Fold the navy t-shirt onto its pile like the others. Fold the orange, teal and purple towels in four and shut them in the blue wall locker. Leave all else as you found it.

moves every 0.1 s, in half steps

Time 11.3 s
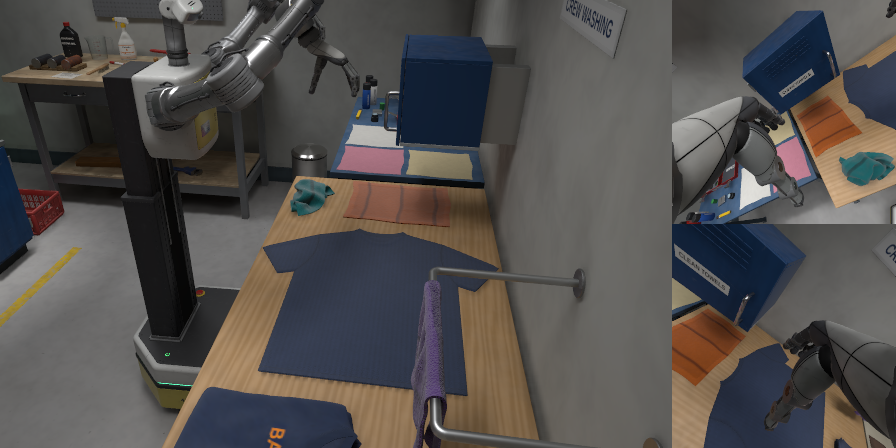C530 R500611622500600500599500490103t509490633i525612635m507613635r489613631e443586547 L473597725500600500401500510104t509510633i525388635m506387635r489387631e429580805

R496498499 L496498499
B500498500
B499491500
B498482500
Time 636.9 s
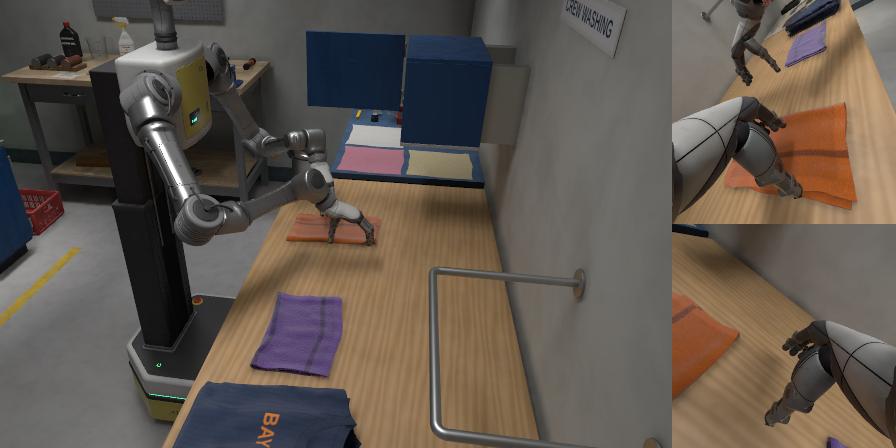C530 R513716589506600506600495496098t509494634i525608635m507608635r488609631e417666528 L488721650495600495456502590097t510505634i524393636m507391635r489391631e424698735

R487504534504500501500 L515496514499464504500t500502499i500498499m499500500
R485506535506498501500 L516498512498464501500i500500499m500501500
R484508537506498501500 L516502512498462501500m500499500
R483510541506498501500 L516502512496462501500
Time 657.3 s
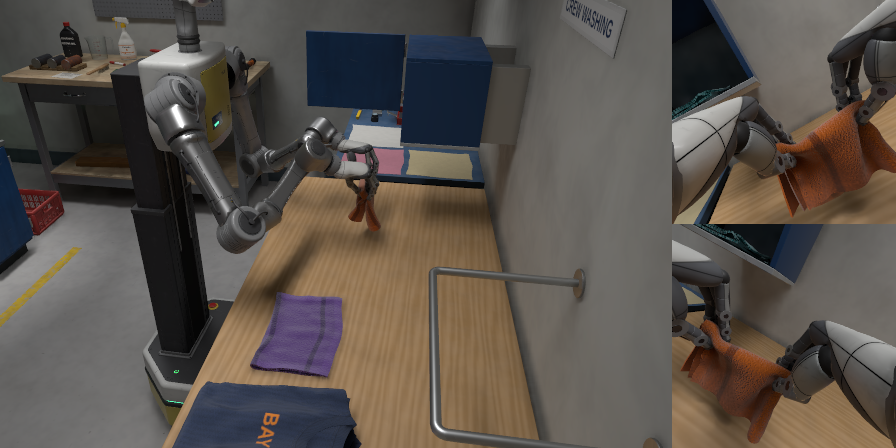C530 R527692619534592518594466497007t516533634i526554636m506559634r489555633e440679538 L531692649541587471414547521006t516467634i527446636m502444637r489450630e426706709

Rt504536485 Lt505462484
Rt504536485 Lt505462484
Rt504536485 Lt505462484
Rt504536485 Lt505462484
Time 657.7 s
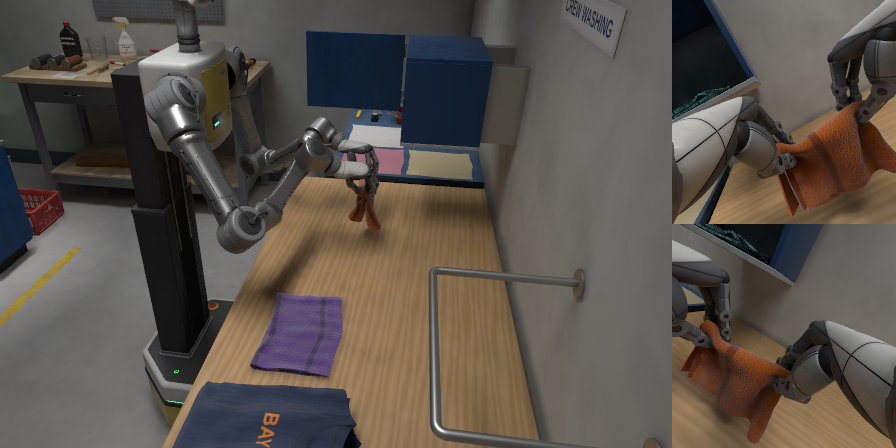C530 R527692618534592518594466497007t516533634i526554636m506559634r489555633e440679538 L531692649541587471414547521006t516467634i527446636m502444637r489450630e426706709

Rt504536485 Lt505462484
Rt504536485 Lt505462484
Rt504536485 Lt505462484
Rt504536485 L498496501t505462484
R499490504t504536485 L499490504499500498500t505462484e509498513
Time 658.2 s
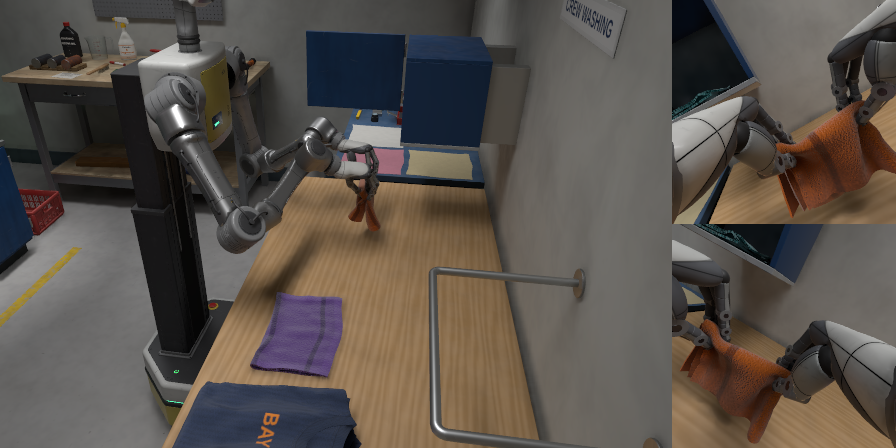C530 R527692619534592518594466497007t516533634i526554636m506559634r489555633e440679538 L531691649541587471414547521006t516467634i527446636m502444637r489450630e426706709

R502480509499500496500t504536485 L502480509499500496500t505462484e517494529
R506464516500500494500t504536485 L506464518498500491500t505462484e532488553
R509450523498498491500t504536485 L508452527497500487500t505462484e531486557
R511440530499498489500t504536485 L508442533498502485500t505462484
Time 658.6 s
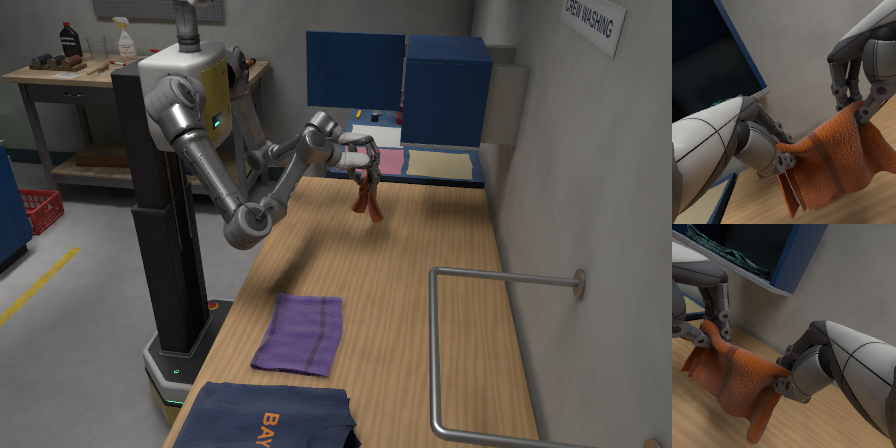C530 R529683622538591518592462498007t516533634i526555636m506559634r489555633e444677541 L533683653547583470418553520006t516467634i527446636m502444638r489450630e431704718

R510432533497500487500t504536485 L509434537496502483500t505463484
R510430535498500485500t504536485 L510432542497500481500t505463484
R509432539500500485500t504536485r500492496e544480532 L510432542497500481500t505463485i492521490e519484546
R508432541499502487500t504535485 L510432544497496481500t505463485e518484542
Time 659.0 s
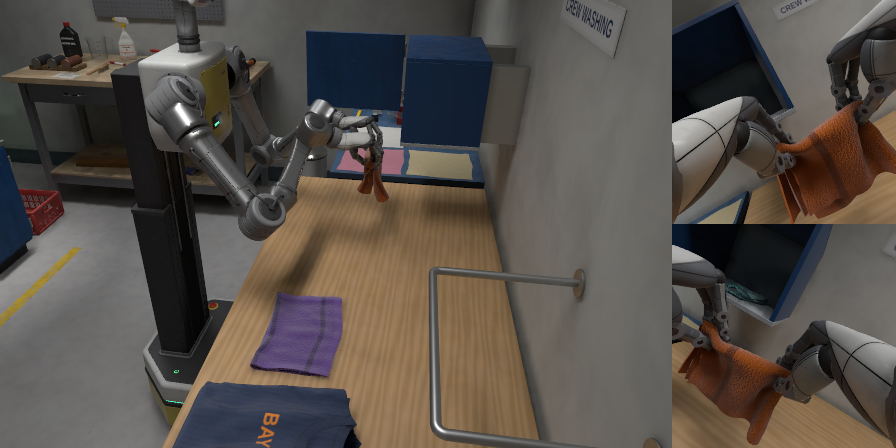C530 R532669630547587517588453498007t516533634i527555636m506560635r488555633e453674547 L536669661557575467426564519006t516467634i527446636m502444638r489450630e435701726

R508432541499506487500t504535485 L509432546495492480500t505463485
R508432543499508487500t504535486 L509432548493490480500t505463485
R507432547499510487500t504535486 L507434547493490480500t505463485
R506436549499510487500t504535486 L508438549495488480500t505463485
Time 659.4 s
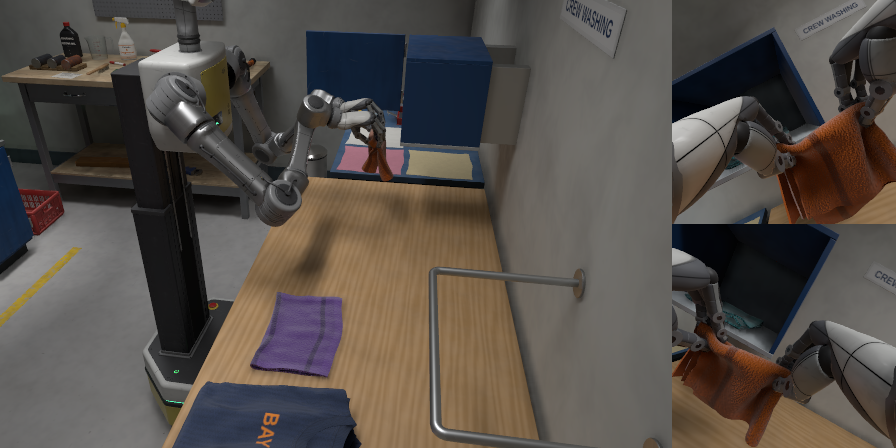C530 R535655640555583513584446493007t516534634i527555636m506560635r488555633e463670560 L539655671569565468434575510006t516466634i527446636m502444638r489450630e436700729

R506442551497510487500t504535486e542472562 L508442551495488480500t505463485
R507448555497508489500t504535486e540468562 L507450555494490482500t505463485
R506454559499508489500t504535485e535470566 L506456557496490484500t505463485
R507460562498508491500t504535485e530472569 L507462562499490487500t505463485
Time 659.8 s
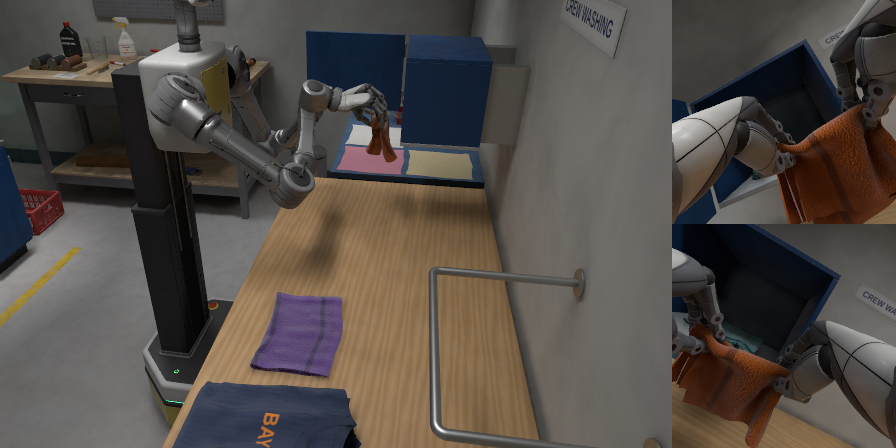C530 R537644652561579508579440489007t516534634i527555636m506560635r488555633e471664574 L541644683578555472443582503006t516466635i527445636m502443638r489450630e436699731

R508464566496508491500t504534485e527470573 L508464566501492488500t505463485
R507468572496508491500t504534485e524468576 L507468570501492488500t505463485
R507472572498508493500t504534485e520468575 L507472572500492490500t505464484
R506476567498506493500t504534486e514470569 L506478565500492492500t505464484
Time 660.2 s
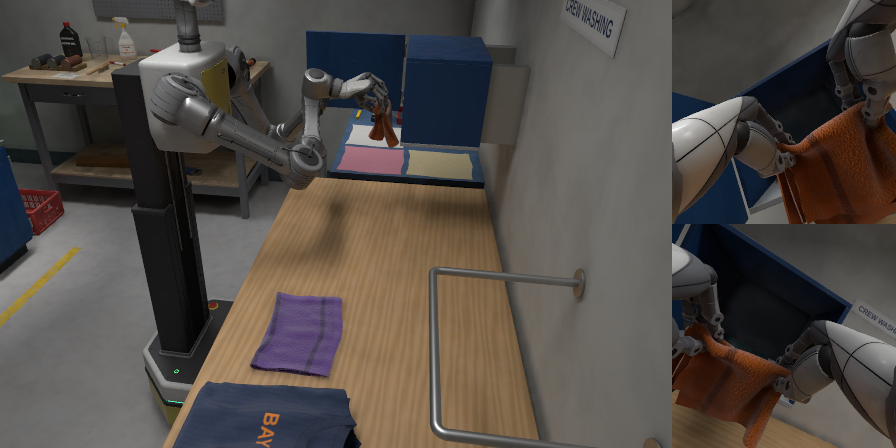C530 R540638668565576503575436486007t516534634i527556636m506561635r488555633e476657590 L544638699583550476449586501005t516466635i527445636m502443638r489450630e435696740

R504482557498504493500t504534486e510472558 L504482557500492492500t505464484
R502490540499504496500t504534486e509476537 L502488540501494494500t504464485
R500494523t504534486e509478521 L500492523501496496500t504464485
Rt504534486m500490495 L500496510t504464485
